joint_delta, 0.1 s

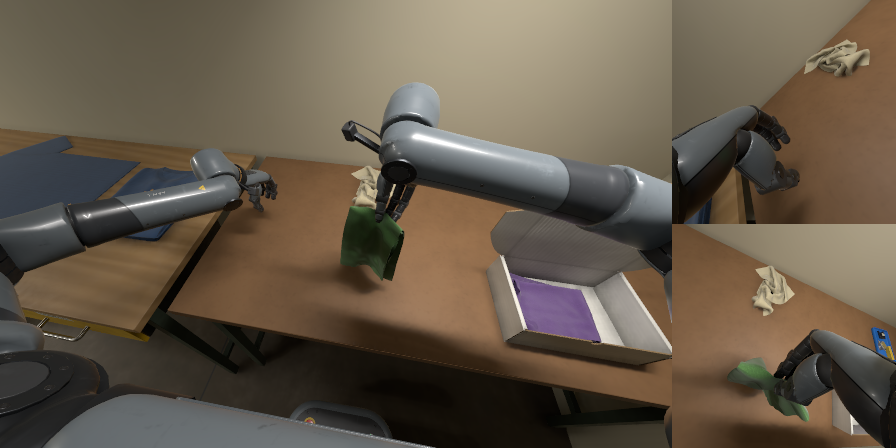R joints 75 51 -63 120 76 -98 106, 498 -30 251, -35 18 -92, 84 -37 -39, 0, tips 15 36 124, 24 52 125, 6 52 125, -13 48 121. L joints 41 77 -58 106 53 -40 41, 628 304 117, 4 -1 -100, -98 20 -4, 40, tips 17 -19 123, 26 -75 125, 6 -75 125, -15 -75 121. Torso joints 715. Base. Head 9 49. Camera 128 12 627, 65 10 -75, 15 -99 0

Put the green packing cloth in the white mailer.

R494504510501522475583500t503520493i499489496m500494497r500500500 L500500500501500500500501t500500500i500500500m500500500r500500500 B500500500
